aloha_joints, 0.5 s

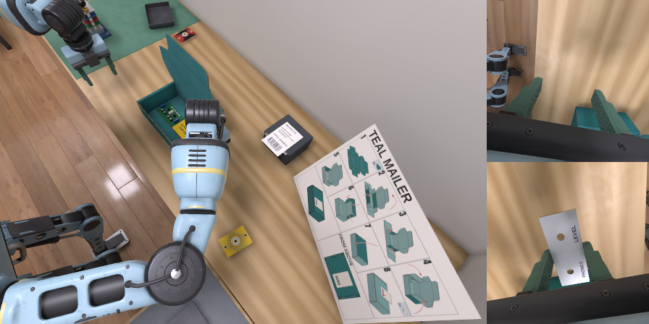R joints 111 30 -77 85 82 -98 -38, 578 -169 110, 0 -1 -100, -100 -3 0, 44. L joints 122 60 -90 116 91 -91 -33, 460 286 125, 1 0 -100, 100 0 1, 72. Torso joints 367. Base. Camera 428 -472 769, 30 33 -89, 79 -60 5
[2.129, 1.047, -1.566, 2.032, 1.593, -1.593, -0.583, 0.66, 1.943, 0.524, -1.343, 1.478, 1.423, -1.717, -0.671, 0.40, 0.367, 0.000, 0.000, 0.000]

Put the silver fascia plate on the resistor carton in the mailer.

[2.125, 1.047, -1.568, 2.032, 1.590, -1.589, -0.584, 0.66, 1.980, 0.123, -1.348, 1.169, 1.385, -1.722, -0.599, 0.34, 0.369, 0.000, 0.000, 0.000]
